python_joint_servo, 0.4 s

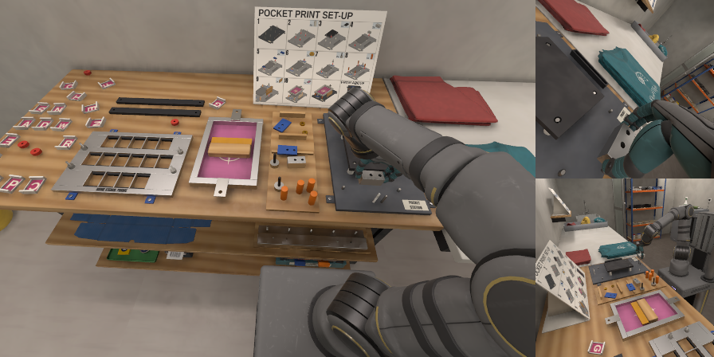R joints -50 -17 -37 123 -46 85 116, 349 -69 104, 1 1 -100, -1 -100 -1, 47, tips 12 10 104, 17 69 105, 3 69 105. Torso joints 419. Base. Head 3 54. Camera 12 162 543, 58 3 -81, 5 -100 0
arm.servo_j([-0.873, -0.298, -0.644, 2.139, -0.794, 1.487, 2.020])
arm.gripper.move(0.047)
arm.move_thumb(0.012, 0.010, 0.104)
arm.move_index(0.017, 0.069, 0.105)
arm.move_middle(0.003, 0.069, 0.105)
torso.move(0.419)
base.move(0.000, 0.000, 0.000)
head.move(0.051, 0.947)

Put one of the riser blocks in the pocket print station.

arm.servo_j([-0.845, -0.379, -0.722, 2.258, -0.894, 1.413, 2.018])
arm.gripper.move(0.032)
arm.move_thumb(0.013, 0.027, 0.101)
arm.move_index(0.017, 0.057, 0.104)
arm.move_middle(0.003, 0.063, 0.104)
